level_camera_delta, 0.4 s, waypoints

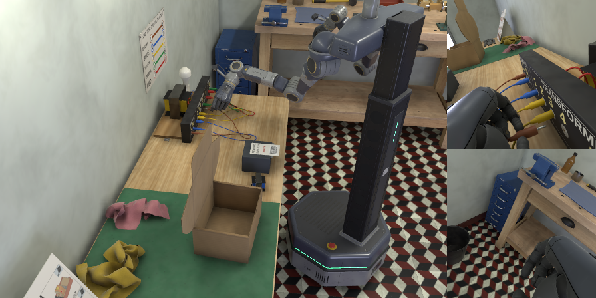R 470 895 2215, -21 98 -3, -13 1 99, 9, tips 18 30 107, 18 64 108, 6 43 74, -10 40 66, -22 40 59. L -66 1045 1801, -46 87 -17, 15 26 95, 1, tips 18 -34 106, 18 -57 108, 7 -44 66, -10 -42 59, -21 -40 53. Base. Camera 1089, -1 57 82, 100 1 0

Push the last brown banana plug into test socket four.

R500500500500500500501t500500500i500500500m500500500r500500500l501500500 L497513512501500500499t500498499i500503498m500500499r500500500l500500500 B500500500
